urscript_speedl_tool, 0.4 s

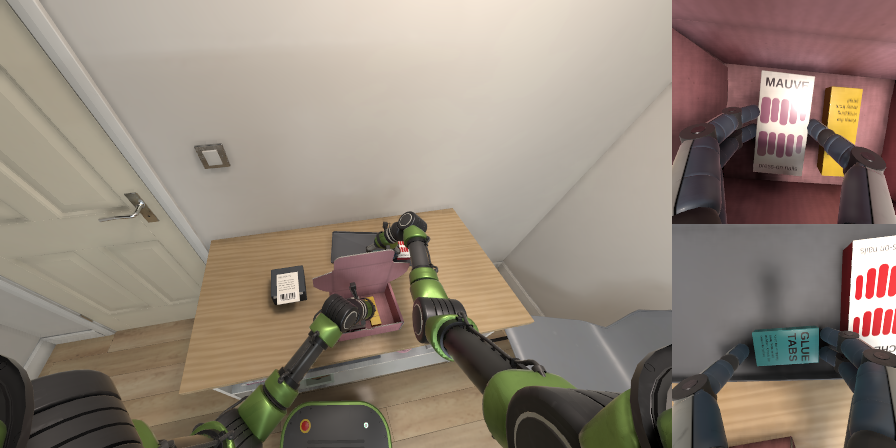R 191 831 574, 0 99 15, 100 -1 2, 78, tips 0 -48 145, 12 47 147, -12 47 146. L 66 830 328, -6 95 32, 98 0 18, 50, tips 0 33 145, 12 -34 147, -12 -35 146. Base. Camera 853, 0 75 67, 100 0 0

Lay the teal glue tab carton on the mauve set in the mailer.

speedl(in_tool([0.000, 0.000, 0.000, 0.00, 0.00, 0.00]), a=5) # right
rq_move(144) # right
set_thumb([0.000, 0.019, 0.000]) # right
set_index([0.000, -0.020, 0.000]) # right
set_middle([0.000, -0.019, 0.002]) # right
speedl(in_tool([0.000, 0.000, 0.000, 0.00, 0.00, 0.00]), a=5) # left
rq_move(146) # left
set_thumb([0.000, 0.038, 0.007]) # left
set_index([0.000, -0.040, 0.007]) # left
set_middle([0.000, -0.025, 0.003]) # left
set_base([0.000, 0.000, 0.000])
